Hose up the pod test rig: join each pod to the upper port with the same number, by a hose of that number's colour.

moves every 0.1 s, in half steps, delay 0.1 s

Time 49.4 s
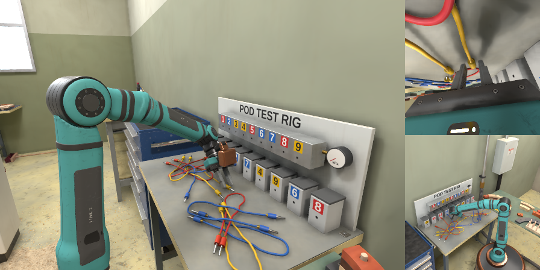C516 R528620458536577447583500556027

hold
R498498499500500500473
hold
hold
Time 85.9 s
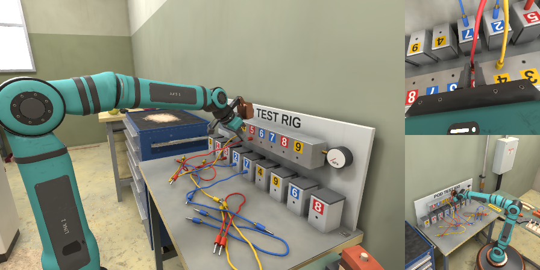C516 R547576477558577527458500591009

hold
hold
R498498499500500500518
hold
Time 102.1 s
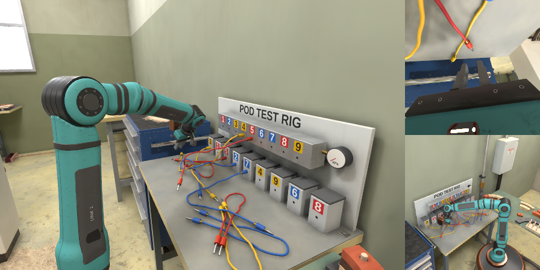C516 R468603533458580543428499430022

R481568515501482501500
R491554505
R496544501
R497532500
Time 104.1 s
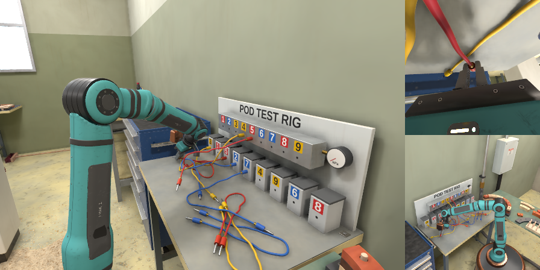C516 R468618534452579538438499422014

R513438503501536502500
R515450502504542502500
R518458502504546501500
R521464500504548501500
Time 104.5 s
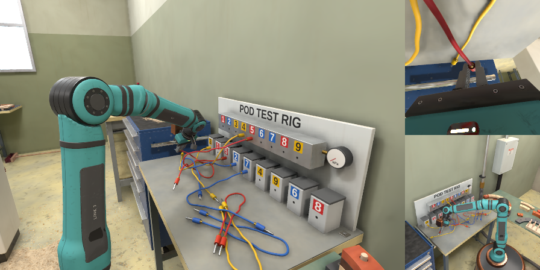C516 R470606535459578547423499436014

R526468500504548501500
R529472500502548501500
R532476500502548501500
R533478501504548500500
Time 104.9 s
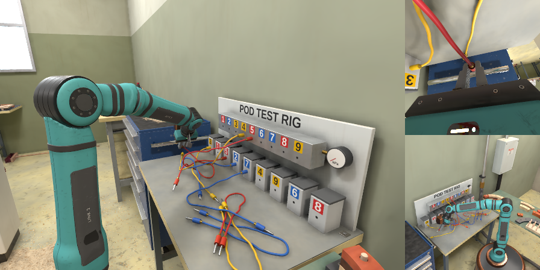C516 R473602535471577557410499456014

R535480499504548500500
R537484497504548499500
R538486497504548499500
R539490497504548499500
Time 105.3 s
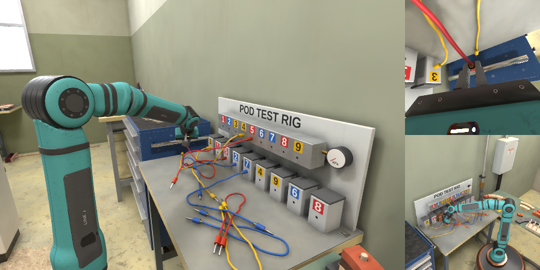C516 R480599536490576564401499486014

R539494496502548498500
R540496496502548498500
R540500495502548500500
R540504494504548500500
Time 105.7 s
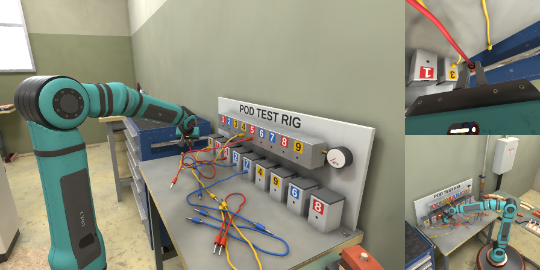C516 R487598535508575566401499513014

R537508492504548499500
R535512492503548497500
R533514492503548497500
R531518492503548497500
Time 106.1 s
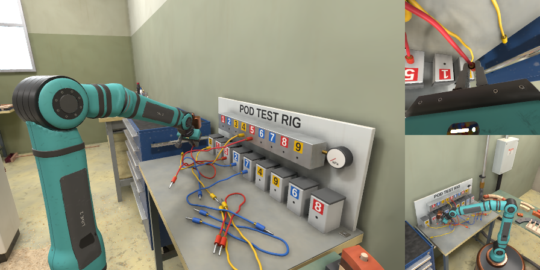C516 R493600534526574562408499540014

R530520493503548496500
R529522491503548498500
R529522490503548498500
R528524491503548498500
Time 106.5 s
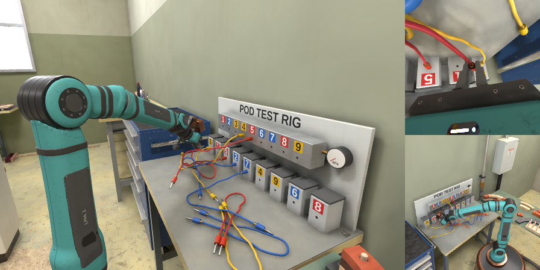C516 R498604533543572554422499563014

R529526494502548496500
R530526496501550496500
R528524498501550496500
R530522500504546495500
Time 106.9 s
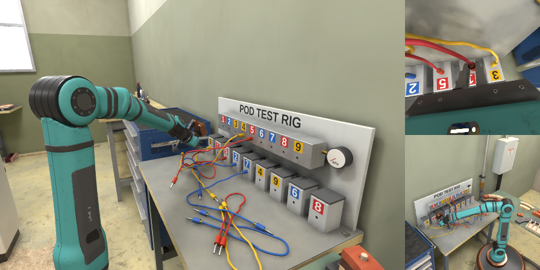C516 R503609533558571541442500582014

R534524506502534497500
R536524509501520498500
R530518508
R516508503500504500500
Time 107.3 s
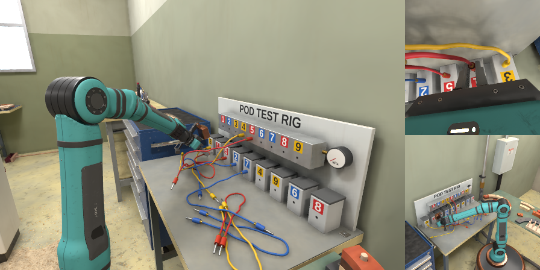C516 R509613534565570530458500591014

hold
hold
hold
hold
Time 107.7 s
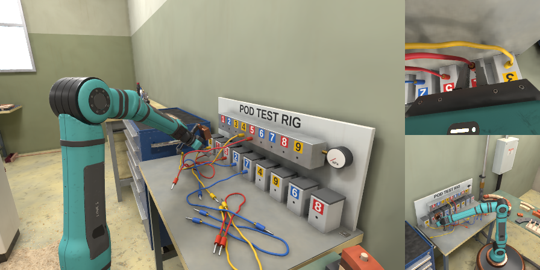C516 R510614534566570529459500591014

hold
hold
R508496501501500498500
R516496503
R520496504
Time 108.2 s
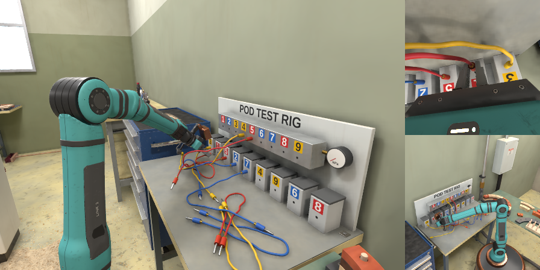C516 R510614535566570529459500591014

R521496507501500498500
R523496508
R526498510502500496500
R530498511
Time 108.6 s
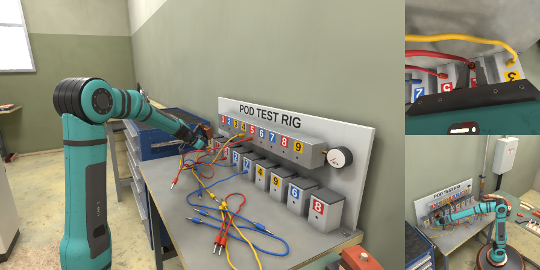C516 R514614536566569529459500591014

R530500511502500496500
R531498509502500496500
R536498512
R537500514504500495500
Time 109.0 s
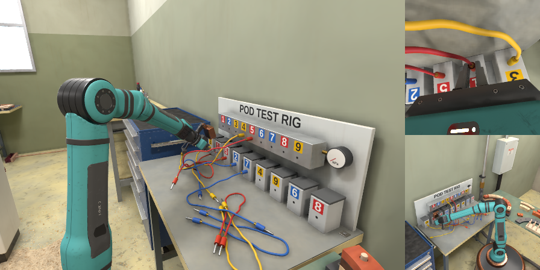C516 R517614538567568530459500591014

R537500515
R535500514
R531500509503500493500
hold
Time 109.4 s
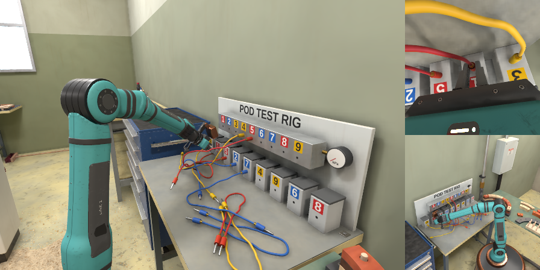C516 R520614539567568530459500591014

R520500505
R512500503502500496500
R503498499500500500500
R497498497499500502500
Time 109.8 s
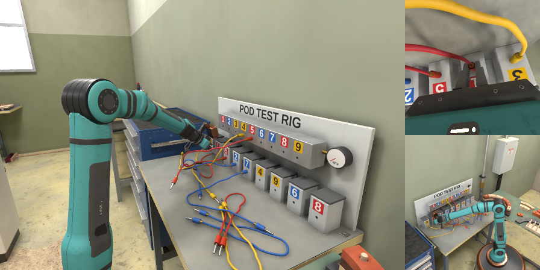C516 R520613539567568530459500591014

R495498496
R496498494499502502500
hold
hold
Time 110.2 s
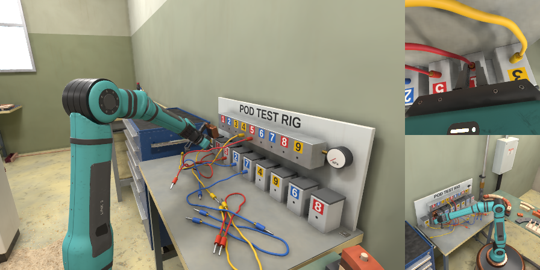C516 R520613539566569530459500591014

hold
R499496497500500500500
hold
hold
hold
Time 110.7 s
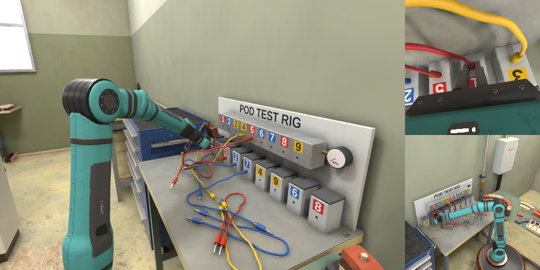C516 R520613539566569530459500591014

R499498497
hold
hold
hold
R499498497
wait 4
R499498497500500500513
hold
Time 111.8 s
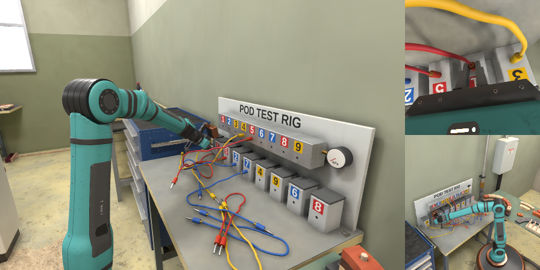C516 R520613539566569530459500591014

hold
R501496498
R494486495499500502500
R478466486
R459442473498504504500
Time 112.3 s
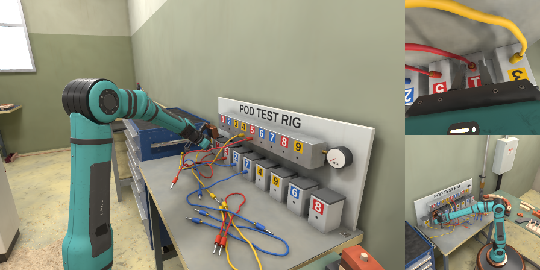C516 R520613539566569530459500591027

R446418458498512505500
R438408446497522512500
R434404435496530516500
R433408429495534519500
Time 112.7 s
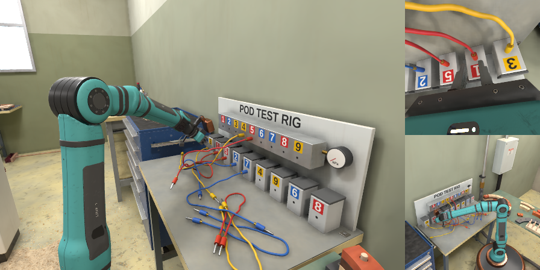C516 R512602533566571525464500593027

R430414424495538522500
R428418422496540522500
R428424418495540521500
R426428417496540522500
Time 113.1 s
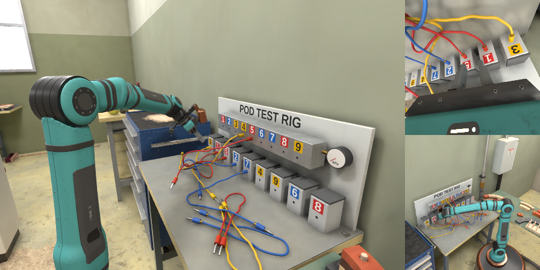C516 R501588522561579511484499599027

R425432414498542522500
R420436412501542522500
R417440409502540522500
R415448408502536522500
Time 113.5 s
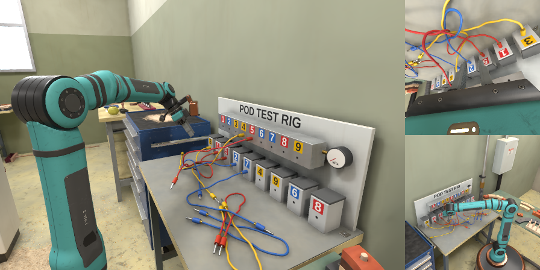C516 R489577508552586497507499600027

R420460409502532518500
R434474427501526514500
R458486452
hold
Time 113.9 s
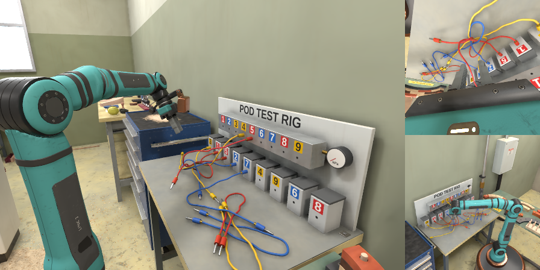C516 R475570494541591490526499597027

hold
hold
hold
R516498476500506500500
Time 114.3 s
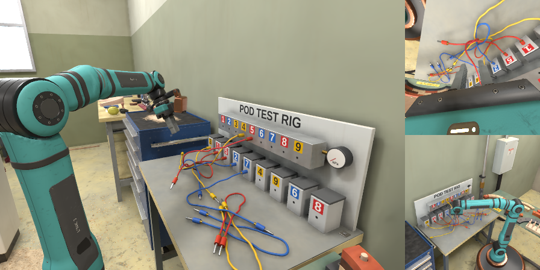C516 R473569491539591488529500596027

R534500454499512498500
R555508427499520496500
R567518410498526494500
R575530403497532492500
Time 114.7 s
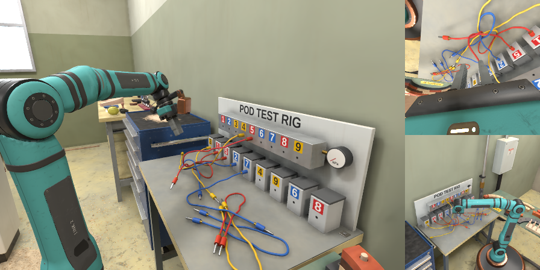C516 R479570484539591485536500593027

R578540399497536493500
R576548401496538491500
R575554402495538491500
R571560404495538491500
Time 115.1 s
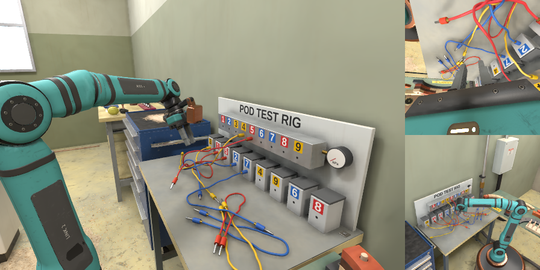C516 R492577468538589475554500584027

R569564405494538492500
R567570409492538493500
R562576416493534495500
R551580429494530494500
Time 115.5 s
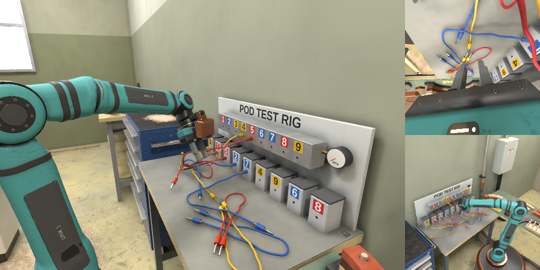C516 R504588452535587465571500571027

R538574445496524496500
R520552467
R510528485
hold
